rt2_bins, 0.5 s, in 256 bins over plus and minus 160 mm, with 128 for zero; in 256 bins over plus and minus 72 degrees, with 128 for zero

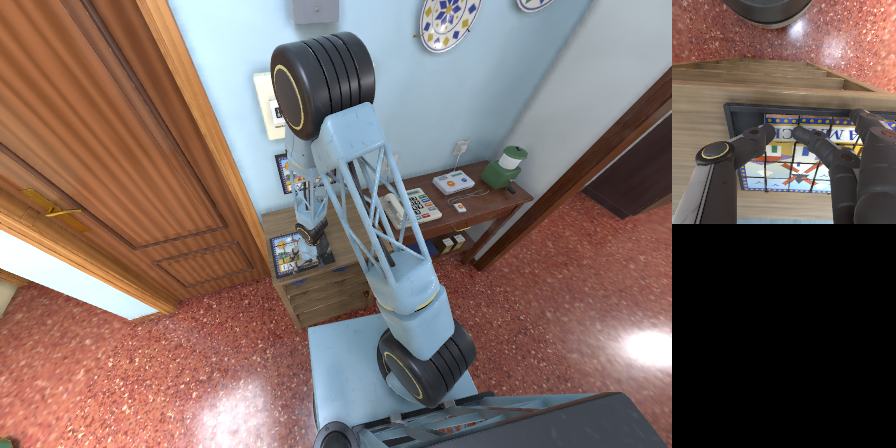R 511 189 42, 13 2 -99, -14 99 0, 21, tips 0 -24 176, 30 94 176, 0 21 178, -30 94 176. Camera 15 189 894, 61 -12 -78, -19 -98 0

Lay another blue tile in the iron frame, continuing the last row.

0 128 128 130 128 128 128 207 128 120 130 128 150 114 128 139 130 128 149 116
